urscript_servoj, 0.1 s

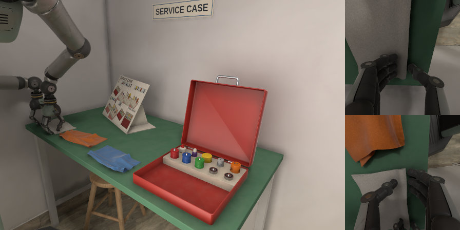R joints 56 -9 -112 64 -61 -23 2, 353 103 18, -2 0 -100, -95 32 2, 23, tips 0 -20 144, 23 20 146, 0 20 146, -23 21 147. L joints -6 4 10 91 -45 -83 16, 407 273 19, 1 0 -100, -95 33 -1, 23, tips 0 21 145, 23 -19 146, 0 -19 147, -23 -19 147. Torso joints 924. Base. Camera -409 -919 481, 88 36 -31, 39 -92 2
servoj([0.9722, -0.1634, -1.9501, 1.1189, -1.0677, -0.3981, 0.0414]) # right
rq_move(209) # right
set_thumb([0.000, -0.020, 0.144]) # right
set_index([0.023, 0.020, 0.146]) # right
set_middle([0.000, 0.020, 0.146]) # right
set_ring([-0.023, 0.021, 0.147]) # right
servoj([-0.1005, 0.0725, 0.1719, 1.5877, -0.7860, -1.4502, 0.2879]) # left
rq_move(209) # left
set_thumb([0.000, 0.021, 0.145]) # left
set_index([0.023, -0.019, 0.146]) # left
set_middle([0.000, -0.019, 0.147]) # left
set_ring([-0.023, -0.019, 0.147]) # left
set_torso([0.924])
set_base([0.000, 0.000, 0.0000])

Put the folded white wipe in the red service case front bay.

servoj([0.9703, -0.1640, -1.9515, 1.1052, -1.0595, -0.3874, 0.0276]) # right
rq_move(222) # right
set_thumb([0.000, -0.017, 0.145]) # right
set_index([0.023, 0.015, 0.146]) # right
set_middle([0.000, 0.017, 0.146]) # right
set_ring([-0.023, 0.016, 0.147]) # right
servoj([-0.0935, 0.0753, 0.1677, 1.5761, -0.7828, -1.4481, 0.2877]) # left
rq_move(218) # left
set_thumb([0.000, 0.018, 0.145]) # left
set_index([0.023, -0.018, 0.146]) # left
set_middle([0.000, -0.018, 0.147]) # left
set_ring([-0.023, -0.018, 0.147]) # left
set_base([0.000, 0.000, -0.0002])
